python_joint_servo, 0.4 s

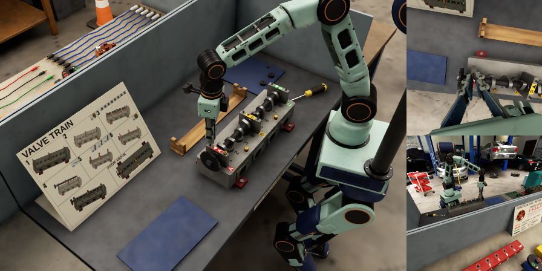R joints -4 23 33 96 -13 65 -145, 450 238 190, -1 0 -100, 10 -100 0, 9. Torso joints 355. Base. Camera 159 1109 1140, 24 -65 -72, -94 -34 0
arm.servo_j([-0.067, 0.402, 0.572, 1.682, -0.230, 1.133, -2.535])
arm.gripper.move(0.009)
torso.move(0.355)
base.move(0.000, 0.000, 0.000)

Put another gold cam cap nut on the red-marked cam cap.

arm.servo_j([-0.101, 0.406, 0.529, 1.685, -0.218, 1.118, -2.544])
arm.gripper.move(0.000)
